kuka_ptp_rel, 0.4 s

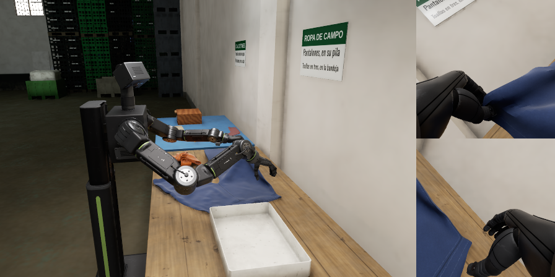R joints 50 34 -37 85 38 -66 19, 668 -222 922, 17 3 -99, 97 17 17, 59, tips 13 3 104, 17 75 105, 3 75 105, -10 76 102, -23 75 92. L joints 43 41 -46 88 24 -22 33, 687 190 922, 61 -22 -76, -72 26 -65, 0, tips 14 -30 105, 18 -42 105, 4 -42 106, -10 -39 102, -23 -40 91. Torso joints 686. Base. Camera 222 -1434 1470, 14 95 -28, 99 -15 -1

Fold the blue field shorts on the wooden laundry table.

R: PTP_REL {A1 -0.01, A2 0.02, A3 0.01, A4 0.08, A5 -0.02, A6 -0.04, A7 0.04}
L: PTP_REL {A1 -4.37, A2 1.92, A3 3.05, A4 5.79, A5 -2.54, A6 -2.04, A7 1.83}
SET_base({forward 21.7, left 0.0, turn_left -0.05})
